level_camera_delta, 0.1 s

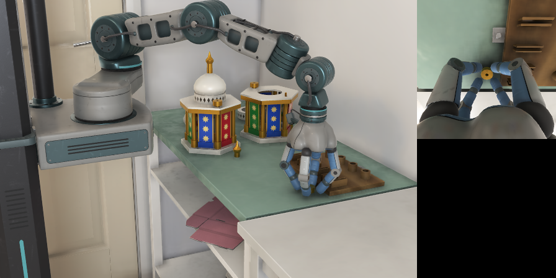R 229 523 1184, 0 100 0, 92 0 -39, 32, tips 0 -26 157, 26 0 157, 0 26 157, -26 0 157. Base. Camera 1304, 0 33 95, 100 1 0

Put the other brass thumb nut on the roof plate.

R500503500t500500499i500500500m500500500r499500500 B500500500
